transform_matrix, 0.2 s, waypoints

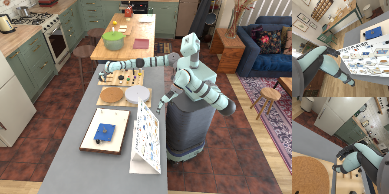R 695 -393 132, -2 -3 -100, 59 -81 2, 25, tips 13 20 104, 20 58 105, 5 58 105. L 496 331 391, 0 0 -100, -98 -20 0, 81, tips 13 10 103, 18 -89 104, 3 -90 105. Base. Camera 875 899 1089, -31 -67 -68, -91 41 1
right matrix: 0.809 0.588 -0.015 0.695 0.588 -0.809 -0.031 -0.393 -0.031 0.016 -0.999 0.132; gripper: 0.025; thumb: 0.013 0.020 0.104; index: 0.020 0.058 0.105; middle: 0.005 0.058 0.105
left matrix: 0.200 -0.980 -0.001 0.496 -0.980 -0.200 -0.003 0.331 0.003 0.002 -1.000 0.391; gripper: 0.081; thumb: 0.013 0.010 0.103; index: 0.018 -0.089 0.104; middle: 0.003 -0.090 0.105
base: 0.000 0.000 0.000

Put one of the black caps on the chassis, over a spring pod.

right matrix: 0.808 0.589 -0.007 0.694 0.589 -0.808 -0.020 -0.392 -0.018 0.012 -1.000 0.132; thumb: 0.013 0.021 0.105; index: 0.020 0.059 0.105
left matrix: 0.201 -0.980 0.005 0.496 -0.980 -0.201 -0.004 0.332 0.005 -0.004 -1.000 0.391
base: -0.013 -0.013 -0.173
